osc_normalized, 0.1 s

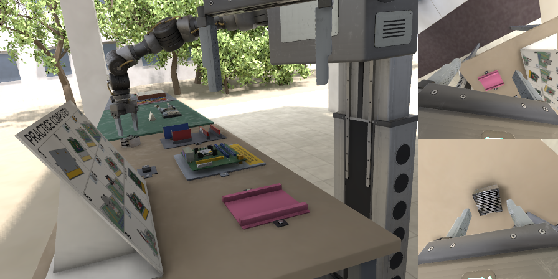R 551 -630 70, 0 0 -100, -83 -55 0, 76. L 512 369 305, 0 0 -100, 69 -73 0, 110. Base. Camera 704 664 334, -36 -90 -26, -91 40 -11

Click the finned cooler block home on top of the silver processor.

[0.001, 0.000, -0.002, 0.005, 0.004, 0.005, -0.38, 0.000, 0.000, 0.000, 0.000, 0.000, 0.000, -1.00, 0.000, 0.000, 0.000]
